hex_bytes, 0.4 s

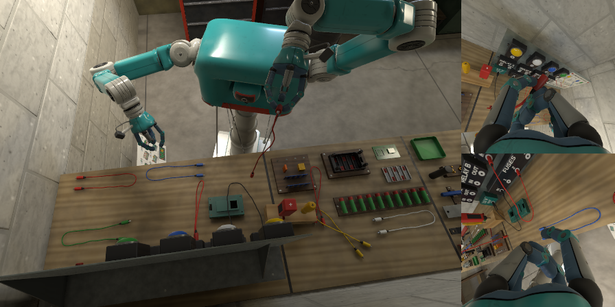R -254 751 374, 35 79 -50, -22 59 78, 0, tips 0 22 80, 15 0 123, 0 -7 98, -15 0 123. L 118 446 327, -24 45 -86, -13 -89 -43, 0, tips 0 -22 80, 12 0 123, 0 8 98, -10 0 122. Base. Camera 1860, 1 91 42, 100 -1 0

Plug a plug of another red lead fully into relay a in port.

800800800800800800FFF8008008008008008008008008008008008006E16349297DD7EE7F7FFF800800800800800800800800800800800800800800800
